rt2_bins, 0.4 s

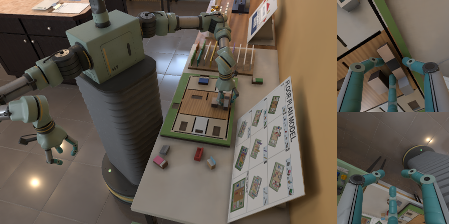R 278 -431 210, 0 1 -100, -51 86 0, 43, tips 0 -30 147, 26 15 147, -26 15 147. L 453 343 47, 6 5 -100, 86 50 8, 45, tips 0 33 147, 25 -15 146, -25 -16 146. Base. Camera 965 -498 928, -54 47 -70, 71 70 -8

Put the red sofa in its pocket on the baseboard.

0 128 128 128 128 128 128 176 128 128 128 128 128 128 128 128 128 128 128 135 128 128 127 168 128 127 127 129 128 128 127 128 128 128 128 128
